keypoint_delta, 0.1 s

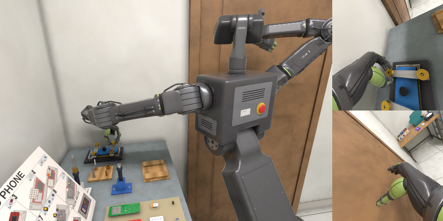R 515 -8 1129, 9 14 98, 97 20 -12, 96, tips 15 -12 123, 21 106 124, 4 106 125, -13 107 122, -28 104 102. L -316 517 1011, -1 100 0, -78 -1 -63, 23, tips 14 -27 124, 24 -65 125, 6 -65 125, -11 -42 56, -22 -42 51. Base. Camera 578, -1 32 95, 100 2 0

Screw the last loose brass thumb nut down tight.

R500500499499499500499500500 L501500500510501481491501518t501504500i500494500m500495500r501502503l500500503 B500500500
